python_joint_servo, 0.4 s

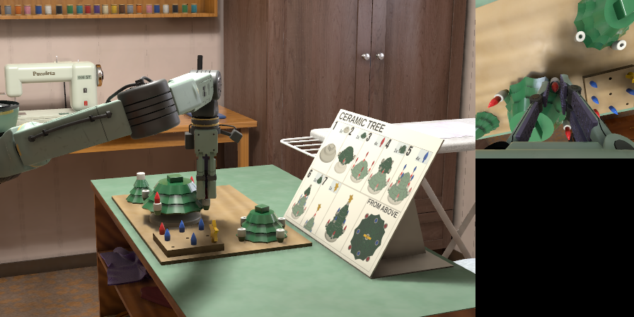R joints 48 108 -87 103 -72 89 76, 712 51 93, 0 0 -100, -35 -94 0, 19. Torso joints 587. Base. Camera 61 -1482 535, 42 88 -22, 90 -43 0
arm.servo_j([0.831, 1.881, -1.521, 1.805, -1.258, 1.547, 1.335])
arm.gripper.move(0.019)
torso.move(0.587)
base.move(0.000, 0.000, 0.000)

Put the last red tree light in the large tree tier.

arm.servo_j([0.846, 1.921, -1.474, 1.793, -1.209, 1.583, 1.350])
arm.gripper.move(0.028)
